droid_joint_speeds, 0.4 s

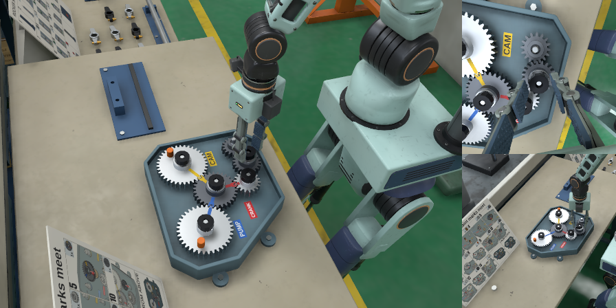R joints -12 9 -20 145 6 26 -127, 299 -32 101, 0 0 -100, -91 -41 1, 40. Torso joints 405. Base. Camera 605 551 828, -27 -60 -75, -94 34 7

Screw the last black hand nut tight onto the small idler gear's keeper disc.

[0.00, 0.00, 0.00, 0.00, 0.00, 0.00, 0.00, 0.87, 0.000, 0.000, 0.000, 0.000]
